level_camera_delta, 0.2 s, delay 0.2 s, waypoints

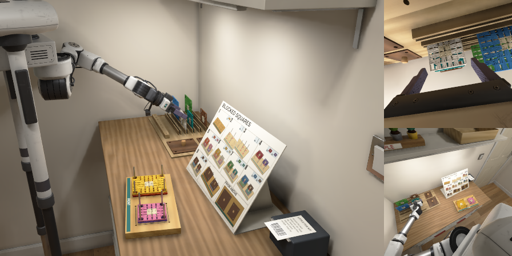R -54 602 1645, 77 59 25, -31 0 95, 104. Base. Camera 702, 0 38 92, 100 0 0

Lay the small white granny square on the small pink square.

R506504501500501501500 B499500500
